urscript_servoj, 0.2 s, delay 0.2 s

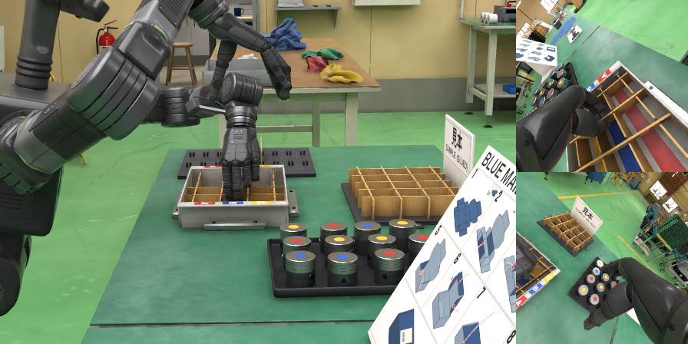R joints 144 55 -84 110 -84 99 -124, 447 -228 274, 0 0 -100, 100 0 0, 96, tips 15 -12 123, 21 106 124, 4 106 125, -13 107 122, -28 104 102. L joints 95 26 -73 99 103 -74 -32, 450 -17 31, 2 3 -100, 24 97 3, 1, tips 15 -38 125, 21 -54 125, 4 -53 124, -10 -40 65, -21 -39 60. Torso joints 149. Base. Camera 233 -1532 486, 17 95 -26, 98 -18 -2
servoj([2.5133, 0.9565, -1.4576, 1.9277, -1.4644, 1.7222, -2.1599]) # right
rq_move(0) # right
set_thumb([0.015, -0.012, 0.123]) # right
set_index([0.021, 0.106, 0.124]) # right
set_middle([0.004, 0.106, 0.125]) # right
set_ring([-0.013, 0.107, 0.122]) # right
set_little([-0.028, 0.104, 0.102]) # right
servoj([1.6634, 0.4510, -1.2679, 1.7349, 1.8035, -1.2981, -0.5606]) # left
rq_move(254) # left
set_thumb([0.015, -0.038, 0.125]) # left
set_index([0.021, -0.054, 0.125]) # left
set_middle([0.004, -0.053, 0.124]) # left
set_ring([-0.010, -0.040, 0.065]) # left
set_little([-0.021, -0.039, 0.060]) # left
set_torso([0.149])
set_base([0.000, 0.000, 0.0000])

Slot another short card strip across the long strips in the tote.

servoj([1.7046, 0.4423, -1.2370, 1.7232, 1.8383, -1.3377, -0.5422]) # left
rq_move(234) # left
set_thumb([0.016, -0.034, 0.125]) # left
set_index([0.020, -0.059, 0.125]) # left
set_middle([0.003, -0.058, 0.124]) # left
set_ring([-0.010, -0.040, 0.066]) # left
set_little([-0.021, -0.039, 0.059]) # left
set_base([0.000, 0.000, 0.0002])
